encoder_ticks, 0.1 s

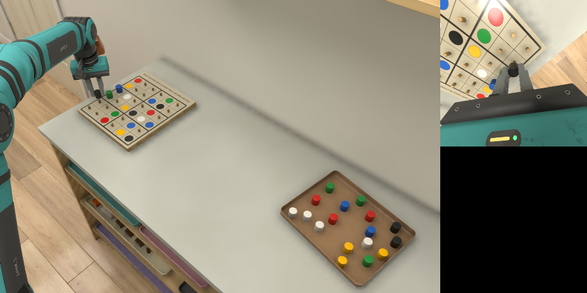R joints -61 22 86 0 71 -15, 456 702 69, 1 0 -100, -97 24 -1, 20. Camera 364 -394 886, 31 61 -73, 89 -45 0
1357,2303,3032,2043,2855,1877,20

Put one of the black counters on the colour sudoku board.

1356,2304,3032,2045,2852,1878,12
